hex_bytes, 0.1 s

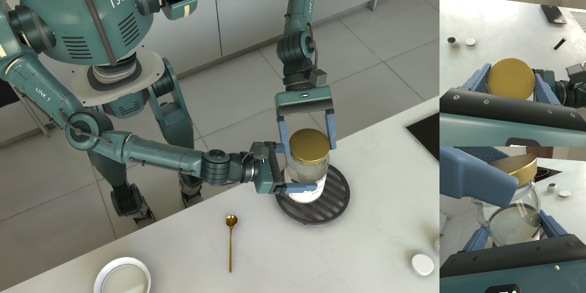R 126 809 516, 95 27 12, 13 -1 -99, 93. L 128 724 511, 10 59 -80, -99 1 -11, 85. Camera 920, -7 81 59, 100 8 0

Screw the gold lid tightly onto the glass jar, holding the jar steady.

8008008008008008003F67FF7FD8017498018874D4
